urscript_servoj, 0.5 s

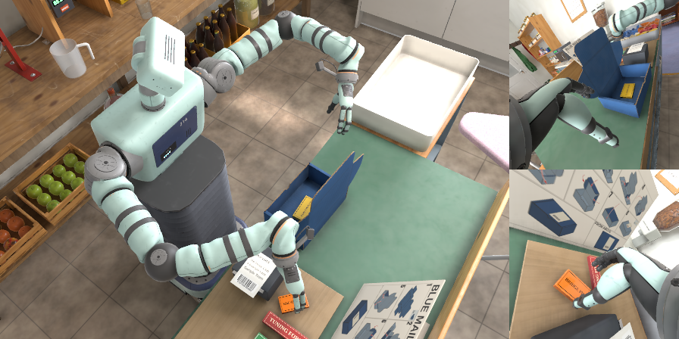R joints 89 39 -63 78 87 -121 134, 652 -151 83, 1 -1 -100, 76 -65 2, 67, tips 13 0 105, 18 79 106, 3 78 106. L joints 35 95 -10 101 150 -74 4, 474 328 194, -11 -35 -93, -77 62 -14, 81, tips 13 10 103, 18 -89 104, 4 -89 105. Torso joints 190. Base. Camera 842 -472 1175, -38 43 -82, 80 60 -6
servoj([1.5451, 0.6794, -1.1049, 1.3565, 1.5125, -2.1123, 2.3329]) # right
rq_move(45) # right
set_thumb([0.013, 0.000, 0.105]) # right
set_index([0.018, 0.079, 0.106]) # right
set_middle([0.003, 0.078, 0.106]) # right
servoj([0.6087, 1.6503, -0.1736, 1.7714, 2.6237, -1.2961, 0.0665]) # left
rq_move(0) # left
set_thumb([0.013, 0.010, 0.103]) # left
set_index([0.018, -0.089, 0.104]) # left
set_middle([0.004, -0.089, 0.105]) # left
set_torso([0.190])
set_base([0.000, 0.000, 0.0000])

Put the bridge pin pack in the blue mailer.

servoj([1.4565, 0.6490, -1.1364, 1.3420, 1.3826, -2.0029, 2.3150]) # right
set_middle([0.003, 0.079, 0.106]) # right
set_thumb([0.013, 0.010, 0.104]) # left
set_middle([0.004, -0.090, 0.105]) # left
set_base([0.000, 0.000, -0.0003])
